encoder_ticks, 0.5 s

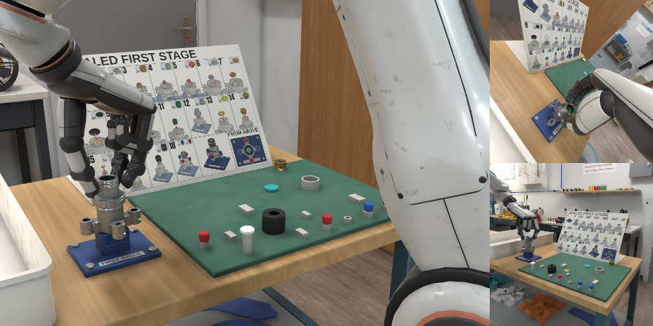R joints -19 16 97 -64 86 80, 623 51 127, 0 0 -100, 30 -95 0, 35, tips 21 38 176, 33 94 178, 9 95 178, -14 60 80, -31 59 72. Torso joints 448. Base. Camera -97 340 406, 75 -57 -32, -61 -80 0
1835,2227,3146,1318,3031,2954,35,21,38,176,33,94,178,9,95,178,-14,60,80,-31,59,72,448,0,0,2048

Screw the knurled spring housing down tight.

1919,2068,3344,1518,2549,2598,28,21,41,177,33,90,178,9,91,178,-14,57,94,-30,55,84,448,0,0,2048
